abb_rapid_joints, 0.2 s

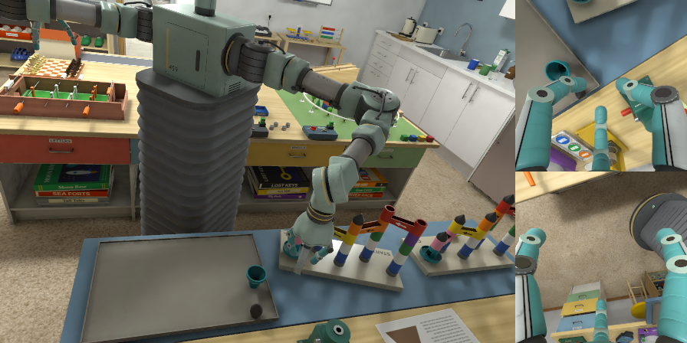R joints 96 25 74 115 35 124 -95, 164 -587 368, 0 0 -100, 0 100 0, 142, tips 0 -82 147, 71 41 147, -71 41 147. L joints 92 92 -111 99 -118 86 110, 317 579 168, -2 -1 -100, -62 79 1, 44, tips 0 30 147, 26 -15 147, -26 -15 147. Torso joints 443. Base. Camera 906 669 777, -76 -33 -55, -50 85 17
T_ROB_R: MoveAbsJ [96.2,24.7,73.6,115.2,35.5,124.3,-95.1], vmax, fine, tool0;
T_ROB_R: g_MoveTo 142.1;
T_ROB_R: Set_thumb [0.0,-81.8,146.7];
T_ROB_R: Set_index [70.7,40.8,146.7];
T_ROB_R: Set_middle [-70.7,40.8,146.7];
T_ROB_L: MoveAbsJ [92.2,92.2,-111.3,98.8,-117.6,85.6,110.1], vmax, fine, tool0;
T_ROB_L: g_MoveTo 44.2;
T_ROB_L: Set_thumb [0.0,29.9,146.7];
T_ROB_L: Set_index [25.8,-15.0,146.9];
T_ROB_L: Set_middle [-26.3,-15.4,146.9];
Set_torso [443.0];
Set_base [0.0,0.0,0.0];

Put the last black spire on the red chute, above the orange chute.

T_ROB_R: MoveAbsJ [96.3,24.8,73.6,115.2,35.5,124.2,-95.2], vmax, fine, tool0;
T_ROB_L: MoveAbsJ [86.7,80.7,-113.8,92.3,-112.4,74.8,114.0], vmax, fine, tool0;
T_ROB_L: g_MoveTo 43.8;
T_ROB_L: Set_thumb [0.0,29.4,146.0];
T_ROB_L: Set_index [25.4,-15.1,146.3];
T_ROB_L: Set_middle [-26.2,-15.5,146.9];
Set_base [-0.1,0.1,0.0];
